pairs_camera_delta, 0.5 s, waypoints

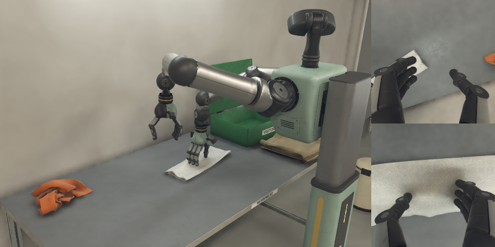R 71 175 1842, -3 95 32, -60 24 -76, 90, tips 0 -54 145, 23 53 147, 0 53 147, -23 53 147. L -86 50 1545, -3 94 33, -96 6 -27, 69, tips 0 44 145, 23 -42 146, 0 -42 147, -23 -42 147. Base. Camera 814, 2 -94 -34

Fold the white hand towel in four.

R: position x=+0 y=+8 z=+2 grip=+1 thumb thumb_x=+0 thumb_y=+0 thumb_z=+0 index index_x=+0 index_y=+0 index_z=+0 middle middle_x=+0 middle_y=+0 middle_z=+0 ring ring_x=+0 ring_y=+0 ring_z=+0 | L: position x=+0 y=+0 z=+0 grip=+1 thumb thumb_x=+0 thumb_y=+0 thumb_z=+0 index index_x=+0 index_y=+0 index_z=+0 middle middle_x=+0 middle_y=+0 middle_z=+0 ring ring_x=+0 ring_y=+0 ring_z=+0 | base forward=+0 left=+0 turn_left=+0.0
